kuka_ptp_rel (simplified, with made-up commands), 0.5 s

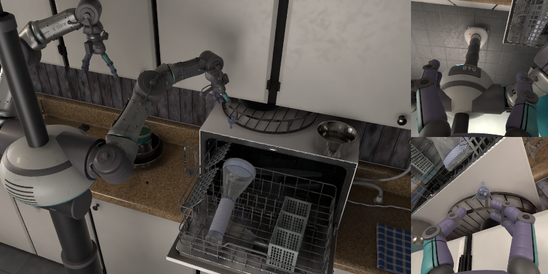R joints 119 -5 -60 49 51 -72 -94, 469 -335 1473, 25 -19 -95, 54 84 -2, 27, tips 0 -21 95, 8 17 95, -8 17 95. L joints 155 -7 74 53 156 111 -26, 222 -41 1656, 0 0 -100, 0 -100 0, 83, tips 0 50 96, 8 -49 97, -8 -49 97. Torso joints 733. Camera -605 -664 2149, 76 28 -59, 34 -94 0

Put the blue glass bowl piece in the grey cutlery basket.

R: PTP_REL {A1 -6.31, A2 0.87, A3 0.30, A4 -3.34, A5 0.91, A6 6.80, A7 8.80}
R: GRIP(38.5)
R: SET_thumb({thumb_x 0.0, thumb_y 4.0, thumb_z -0.5})
R: SET_index({index_x 0.0, index_y 0.2, index_z -0.6})
R: SET_middle({middle_x 0.0, middle_y 0.2, middle_z -0.6})
L: PTP_REL {A1 0.03, A2 0.11, A3 0.00, A4 0.15, A5 0.00, A6 -0.05, A7 0.02}
